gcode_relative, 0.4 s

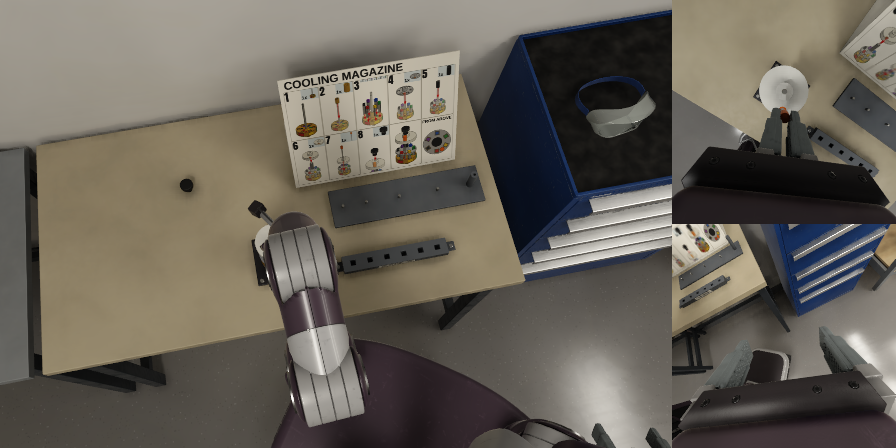R 180 -363 249, 61 30 -73, 33 -94 -10, 94. L 269 380 194, 14 25 -96, 86 -51 -1, 13. Base. Camera -31 126 1396, 31 13 -94, 40 -92 0

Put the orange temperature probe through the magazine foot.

T2 G91 G1 X0.6 Y0.3 Z-10.6 A0.0 B0.0 C0.0 S7.1
